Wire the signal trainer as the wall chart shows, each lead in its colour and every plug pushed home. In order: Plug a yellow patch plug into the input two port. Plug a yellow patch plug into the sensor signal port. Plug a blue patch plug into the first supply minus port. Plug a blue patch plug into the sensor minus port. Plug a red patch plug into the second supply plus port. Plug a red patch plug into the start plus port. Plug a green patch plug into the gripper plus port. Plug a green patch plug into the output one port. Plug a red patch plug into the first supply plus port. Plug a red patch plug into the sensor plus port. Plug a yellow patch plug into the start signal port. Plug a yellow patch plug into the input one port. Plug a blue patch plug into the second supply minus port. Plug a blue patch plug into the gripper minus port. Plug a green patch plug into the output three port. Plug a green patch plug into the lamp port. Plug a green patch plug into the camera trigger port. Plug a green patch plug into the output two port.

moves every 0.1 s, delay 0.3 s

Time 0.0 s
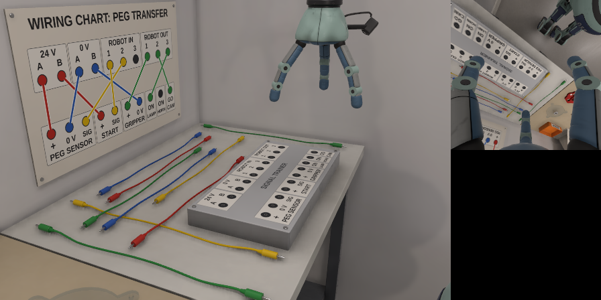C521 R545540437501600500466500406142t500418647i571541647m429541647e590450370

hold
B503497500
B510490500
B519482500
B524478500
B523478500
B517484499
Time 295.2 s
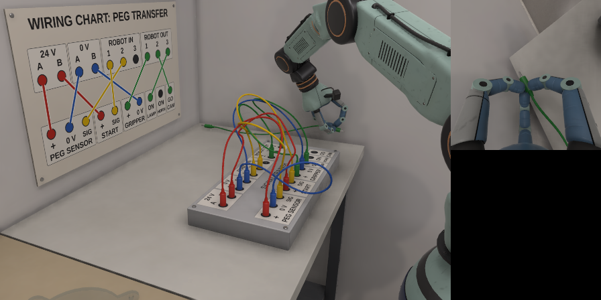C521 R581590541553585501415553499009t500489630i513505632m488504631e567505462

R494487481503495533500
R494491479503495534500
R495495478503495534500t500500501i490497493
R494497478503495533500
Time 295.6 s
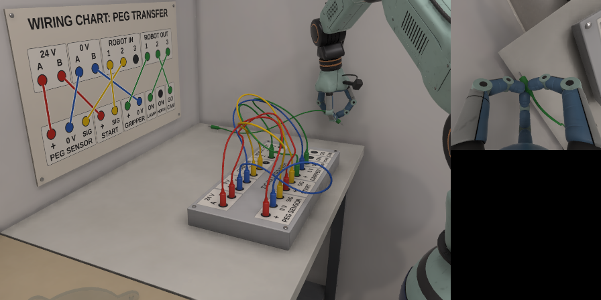C521 R579582536512599506401512494008t500490630i513505632m488504631e578486452

R493499478503495533500m509500495
R493501478503494534500
R490502474503495529500
R484504466502497519500i490498493
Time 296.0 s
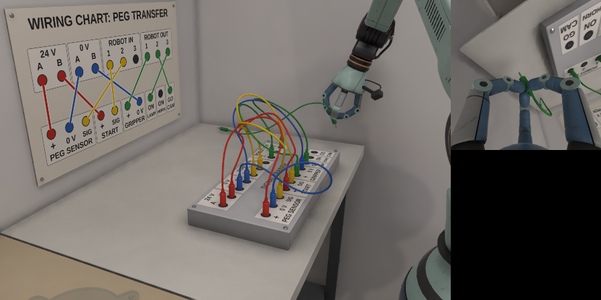C521 R574579525457590510410459486008t500489631i513504632m488504632e591476446

R479506463501498510500
R479509469
R483511480
R487512491
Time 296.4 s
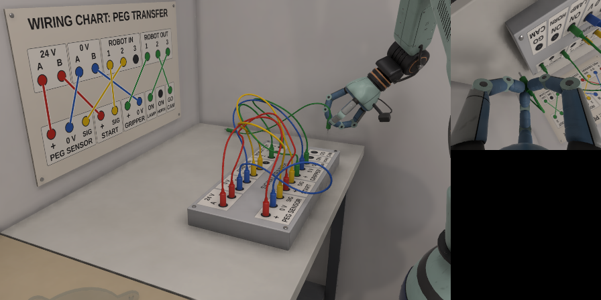C521 R567579512428569510431431479008t500489631i513504632m488504632e594475445

R493509498499500500500
R496506500
hold
hold
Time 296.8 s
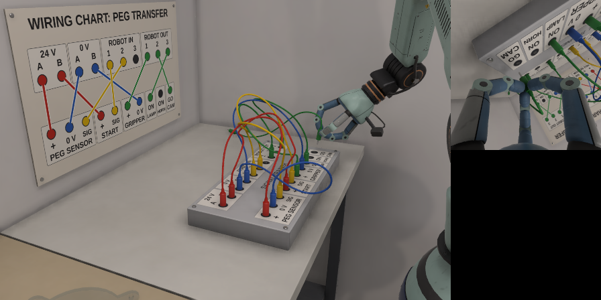C521 R561583504427568509432430479008t500489631i513505632m488504632e592475445

hold
hold
hold
Ri489498492
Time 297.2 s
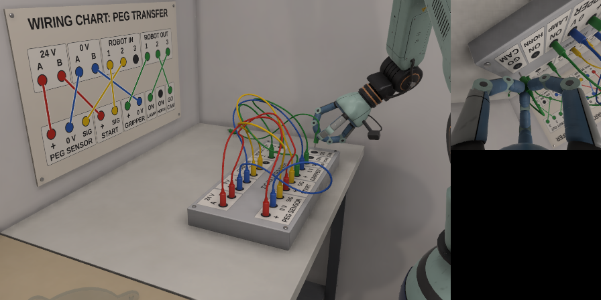C521 R560585504427568509432430479008t500489631i513505632m488504632e591476446

hold
hold
R497503498499500495500t500500501
R495505497498500491500
R496506498
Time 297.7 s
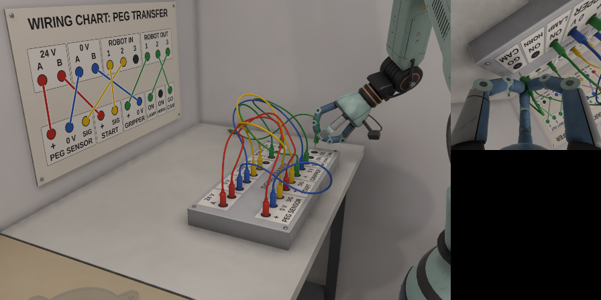C521 R560585504427568509432430479009t500489631i513505632m488504632e591476446

R499505499499500498500
R501505500
R500505501
R500505500
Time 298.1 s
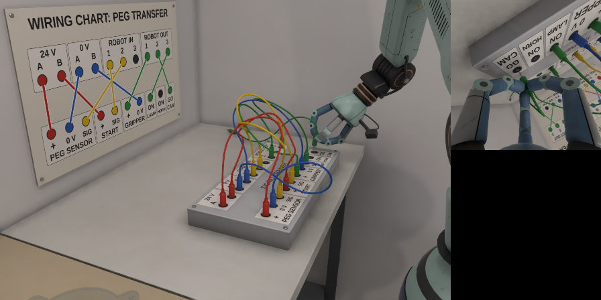C521 R559587503433574508427435480009t500489632i513505631m488505632e589475444

R500507500
hold
hold
hold
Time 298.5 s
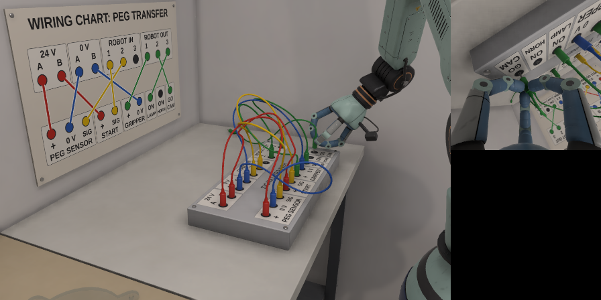C521 R559589503433574507426435481009t500489632i512506631m488505632e589476445

hold
R498501500499500493500i495498497m505500498
R497500500497500486500i499500500m501500500
R496500499496500484500t500498500i502501500m498501500
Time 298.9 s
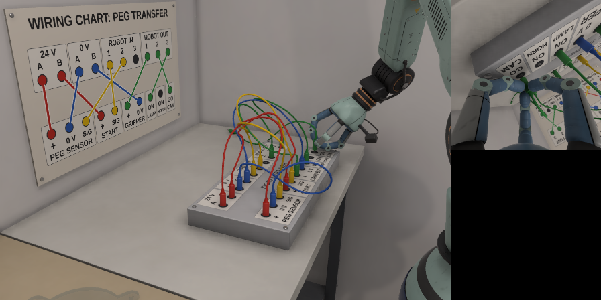C521 R559590503433574507426435481009t500489632i512506631m488505632e589476446

R497500500495500483500
R497500500495499483500i501501500m499501500
R497499500496499483500
R497499500496500483500i499500500
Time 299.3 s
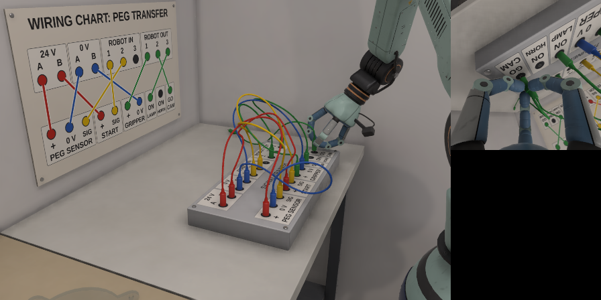C521 R559590503446584505417448483010t500489632i513505631m487505632e584473442

R497500500496500485500t500498500
R498500500498500491500
R499500500
R500500500500500499500
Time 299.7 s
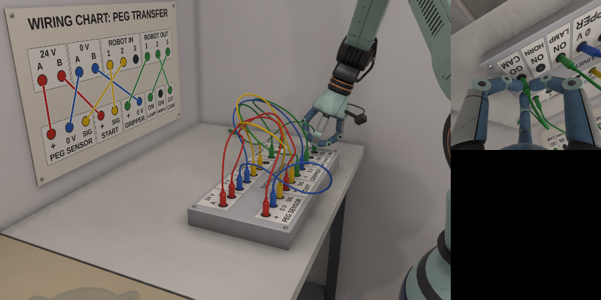C521 R558590503470595498406470485013t500487632i514506631m486506632e578473440

Rt500505500i497499502m504500501
hold
Rt500501500i497499501m504499501
Rt500504496i494497494m507496494
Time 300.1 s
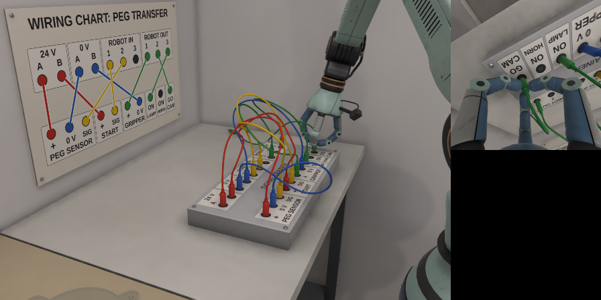C521 R558590503478597497404477485014t500485632i513506631m486506632e576473440

Rt500510492i487493488m513492488
R500502500t500512491i485492487m515492486
R500502500m514492488
R500504500t500512492i486492488m514492488
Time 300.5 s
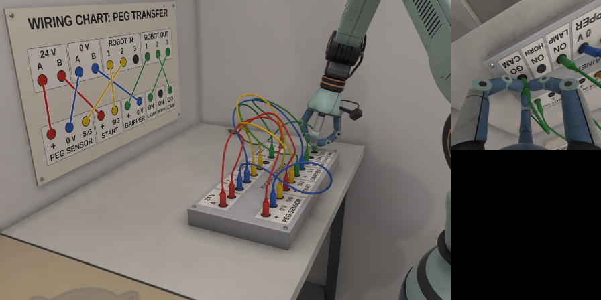C521 R558590503478597497404478485009t500487632i511505632m489506632e576473440

R499506500i485492488m515491488
R499507500t500513491i485492487m515491487
R499508500i485491487
R498509500i484491487m516491487
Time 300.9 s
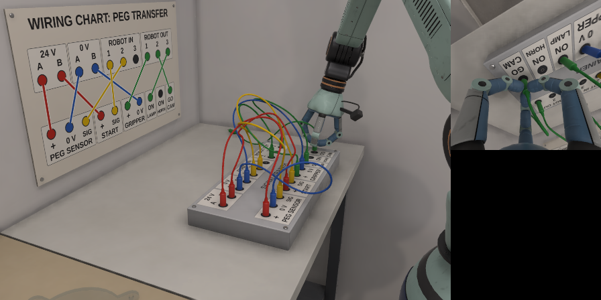C521 R559591503478597497404478485008t500488631i510505631m490505631e576473440

R498509500m516490486
hold
Ri484490486
hold
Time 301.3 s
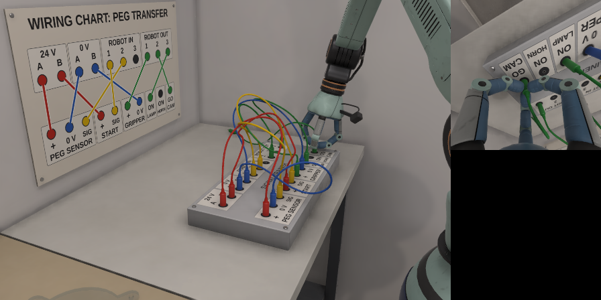C521 R559592503478597497404478485008t500488631i510506630m490506631e576474441

hold
R499503500
R499499499t500510494i487492490m513492490
R499498499t500504498i495497497m505497497
R499496500t500499499i500501500m500501500
R499487500t500497499i502502500m498502500
R499475500t500500499i499501499m501500499
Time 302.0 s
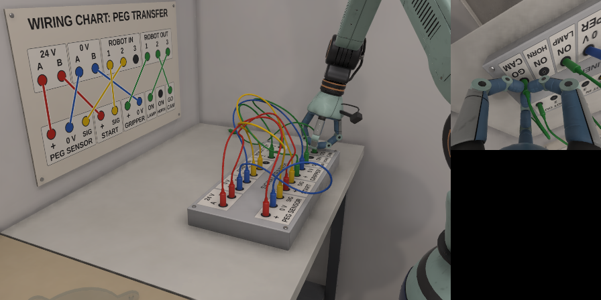C521 R559592503478598497404478485008t500487632i510505631m490505631e576474440

R500460499t500499500i501501500m498501500
R500448500t500494501i506504501m494504501
R500439500t500482503i517510503m482511503
R498435500500498500500t500479510i523513514m477514514
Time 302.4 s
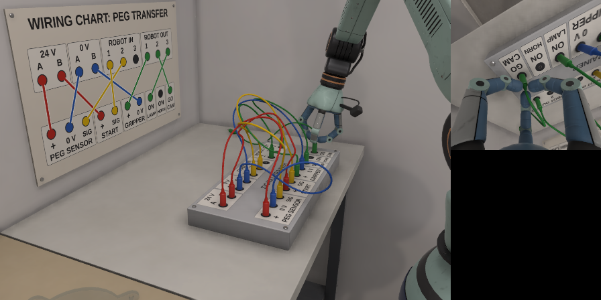C521 R558586503478597497404478485011t500485631i511506631m489506631e576471438

R490439501505489497500t500475514i520512513m480511513
R479446503510479493500t500489509i506504502m494503502
R463463506513473491500t500497502i504502501m497502501
R450481509515469490500i497498494m503498494
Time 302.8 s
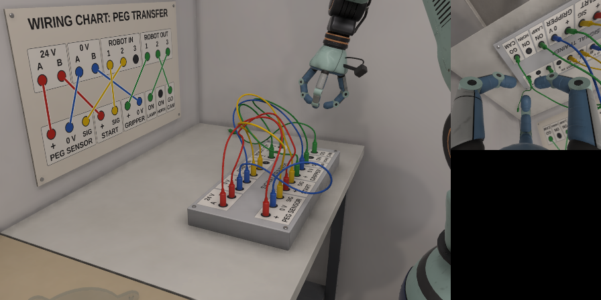C521 R558557503478598498404478482051t500467638i529517640m470517640e578462424

R444499510516467489500t500507492i497498494m503498494
R442510510517466489500t500513489i491495491m509495491
R444515510517467490500t500511490i490494494m510495494
R444516510517467490500t500506495i491495497m510495497
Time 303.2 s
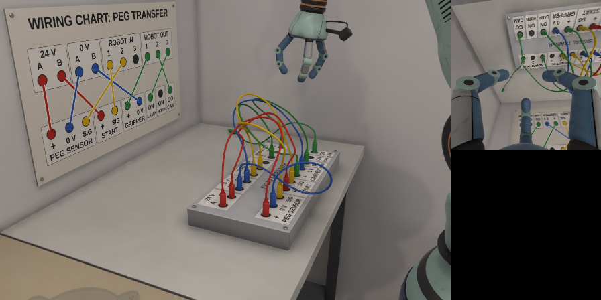C521 R544544506489599509416496446062t500461644i533519641m466519642e573461419

R445516509517467490500i495497499m506497499
R445516509517467490500t500501500i496497500m505497500
R445517510517467490500t500503500i496498500m504497500
R448517510517468491500t500506500i496498500
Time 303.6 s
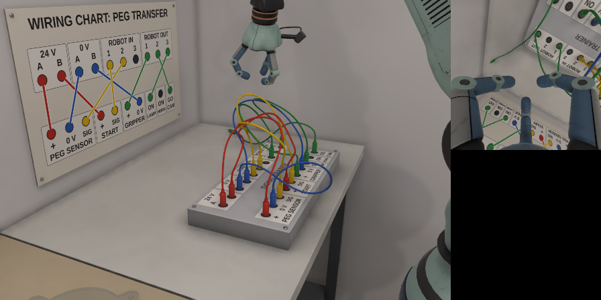C521 R519549511495595530455525414037t500473633i523513633m477514633e563465420

R456516508514473493500t500504499i498499499m502499498
R465516506510480495500t500508496i492495495m508495494
R477515505506489498500t500501499i498499499m503499499
R488514503t500505498i492495496m508495496
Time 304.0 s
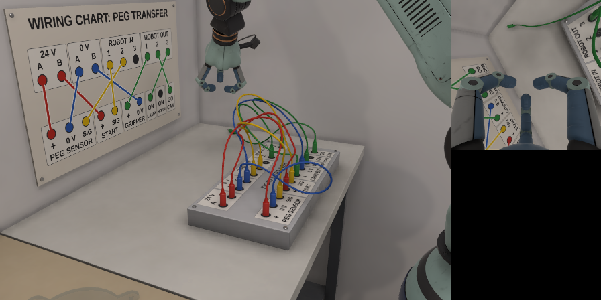C521 R495556516489586549505550414028t500476633i518510632m482510633e553471422

R496509501t500500502i503502503m497502503
R499503501t500503499i497498499m502499499
Rt500499502i505503503m495503503
hold
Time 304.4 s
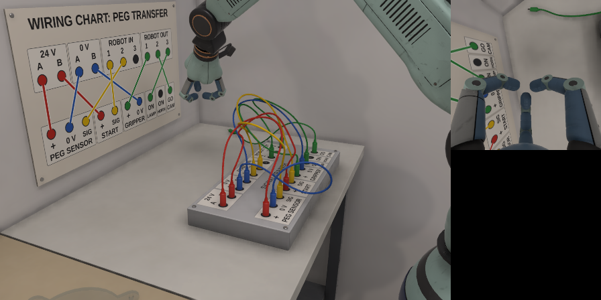C521 R483562518483582555524557422017t500481631i513508630m487507630e547476424

hold
B500497500
B499491500
B498484500
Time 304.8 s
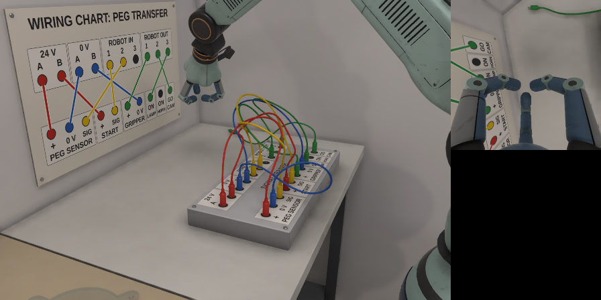C521 R483562518483582555524557422018t500482632i515508632m485508631e547476425

B498478501
B498473501
B497470501
B497467500
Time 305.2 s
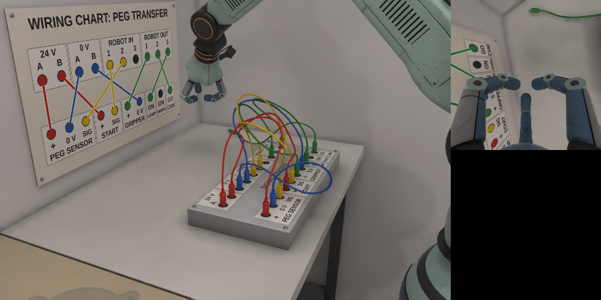C521 R485562522483582555524558422021t500481632i516509632m484509632e550476430

B497466500
B497466501
B497468501
B497471501
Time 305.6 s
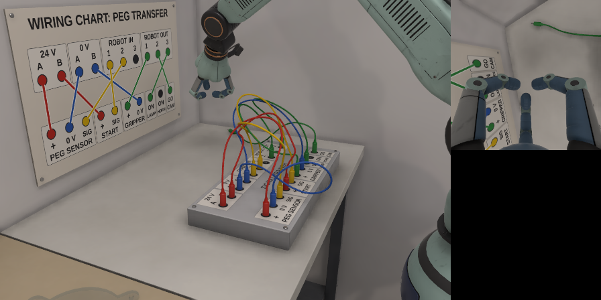C521 R490562533483582555524557422021t500481632i516509632m484509632e554476440

B497475500
R500500499 B498480500
B499486500
B499491501
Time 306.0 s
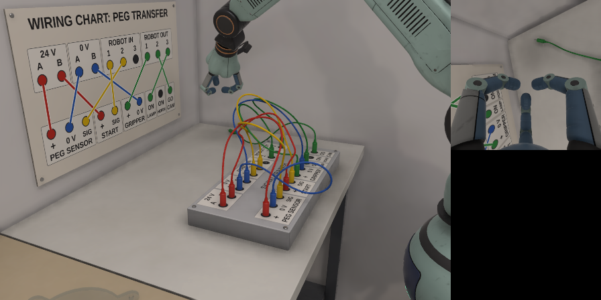C521 R497562547483582555524557422021t500481632i517509632m484509632e561476455

hold
hold
hold
hold
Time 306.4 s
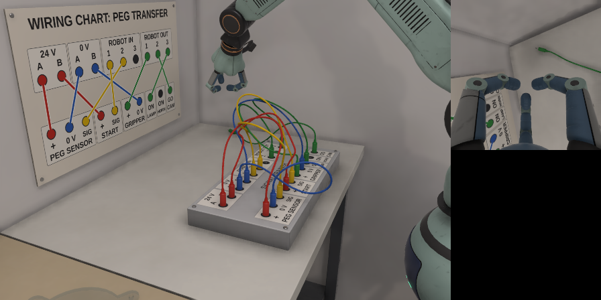C521 R499562552483582555524557422021t500481632i517509632m484509632e563476459

hold
R504510508
R508522516
R512534524
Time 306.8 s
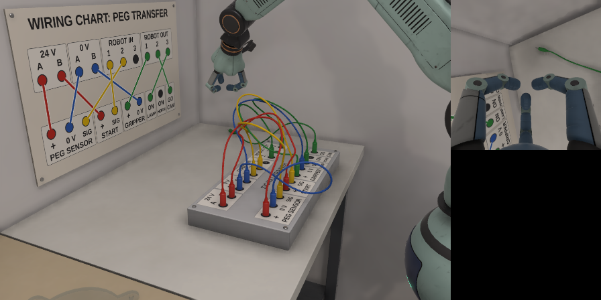C521 R499562552483582555524557422021t500481632i517509632m484509632e563476459

R515541530
R515546532500499500500
R513547529
R508541523
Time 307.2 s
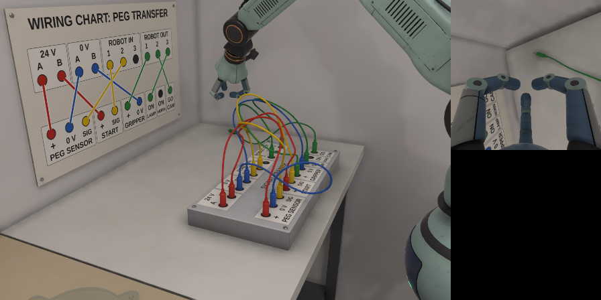C521 R502571558483582555524557422021t500481632i517509632m484509632e562481464

R502533516
R500524510501500500500
R499516506
R499509503
